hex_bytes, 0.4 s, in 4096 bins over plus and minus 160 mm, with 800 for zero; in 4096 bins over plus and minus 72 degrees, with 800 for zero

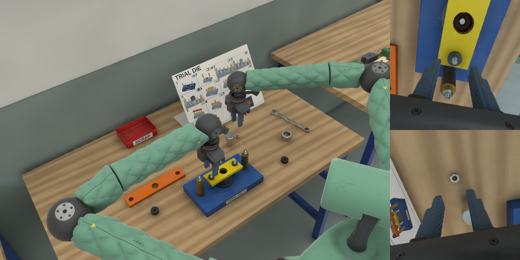R 114 1049 1176, -1 100 0, 57 0 -82, 32. L -7 1003 871, 0 100 0, 57 0 -82, 40. Base. Camera 1147, -4 68 73, 100 7 0

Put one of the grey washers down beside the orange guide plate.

800800800800800800B577FB8009AA800800800A2D800800800
